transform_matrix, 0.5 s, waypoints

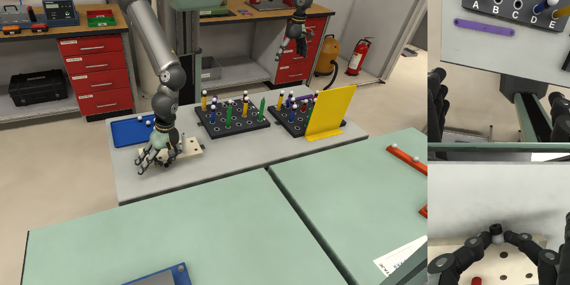R 639 -409 886, -4 -7 -100, -7 -99 7, 14, tips 0 -18 145, 23 88 140, 0 14 146, -23 87 141. L 414 318 1052, 0 0 -100, 0 -100 0, 126, tips 0 76 145, 23 -74 147, 0 -74 147, -23 -74 147. Base. Camera 1276 -611 1540, -64 40 -65, 50 87 4
right matrix: 0.997 -0.072 -0.036 0.639 -0.075 -0.995 -0.070 -0.409 -0.031 0.072 -0.997 0.886; gripper: 0.014; thumb: 0.000 -0.018 0.145; index: 0.023 0.088 0.140; middle: 0.000 0.014 0.146; ring: -0.023 0.087 0.141
left matrix: 1.000 -0.001 -0.003 0.414 -0.001 -1.000 -0.002 0.318 -0.003 0.002 -1.000 1.052; gripper: 0.126; thumb: 0.000 0.076 0.145; index: 0.023 -0.074 0.147; middle: 0.000 -0.074 0.147; ring: -0.023 -0.074 0.147
base: 0.000 0.000 0.000

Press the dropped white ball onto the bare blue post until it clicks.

right matrix: 0.947 -0.317 -0.053 0.586 -0.320 -0.946 -0.057 -0.431 -0.032 0.071 -0.997 0.913; gripper: 0.000; thumb: 0.000 -0.010 0.142; index: 0.023 0.081 0.143; middle: 0.000 0.003 0.142; ring: -0.023 0.090 0.140
left matrix: 1.000 -0.001 -0.002 0.414 -0.001 -1.000 -0.002 0.318 -0.002 0.002 -1.000 1.053
